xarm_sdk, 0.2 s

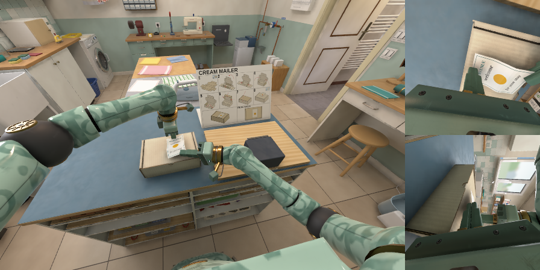R 469 -8 97, 40 90 -19, -15 27 95, 0. L 574 26 94, 14 1 -99, -99 -4 -14, 0. Base. Head -12 46. Camera 142 -16 524, 68 -14 -72, -20 -98 0
right.set_servo_cartesian([468.6, -7.6, 97.2, 101.4, 13.8, 159.0])
right.set_gripper_position(0)
left.set_servo_cartesian([574.1, 26.3, 94.1, -171.9, 0.1, -87.9])
left.set_gripper_position(0)
base.move(0.0, 0.0, 0.0)
head.move(-11.5, 45.7)

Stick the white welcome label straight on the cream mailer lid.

right.set_servo_cartesian([468.4, -7.3, 97.4, 101.4, 13.8, 159.0])
right.set_gripper_position(8)
left.set_servo_cartesian([573.5, 26.4, 87.6, -171.9, 0.1, -87.9])
left.set_gripper_position(8)
base.move(0.0, 0.1, 0.0)
